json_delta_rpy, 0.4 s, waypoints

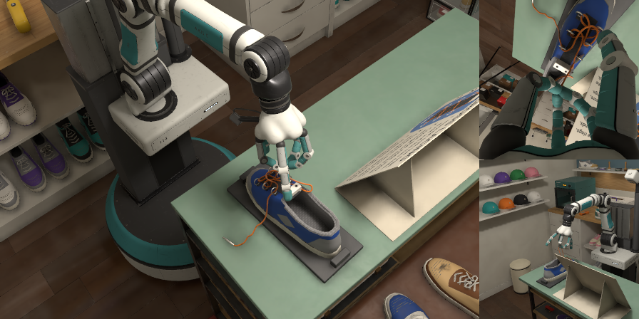R 637 12 204, 34 -10 -94, 43 90 6, 0, tips 0 -6 135, 89 -29 145, 4 4 136, -7 4 134, -89 -29 145. Base. Camera 1087 -420 1114, -48 33 -81, 66 75 -8

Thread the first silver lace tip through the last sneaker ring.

{"arm": {"position": {"x": 0.8, "y": -0.4, "z": 0.1}, "thumb": {"thumb_x": 0.0, "thumb_y": 11.0, "thumb_z": -9.7}, "index": {"index_x": -0.3, "index_y": 0.1, "index_z": 0.2}, "middle": {"middle_x": -7.8, "middle_y": -8.7, "middle_z": -8.0}, "ring": {"ring_x": 7.9, "ring_y": -5.6, "ring_z": -6.8}, "little": {"little_x": 0.3, "little_y": 0.1, "little_z": 0.1}}, "base": {"forward": 0.0, "left": 0.1, "turn_left": 0.0}}
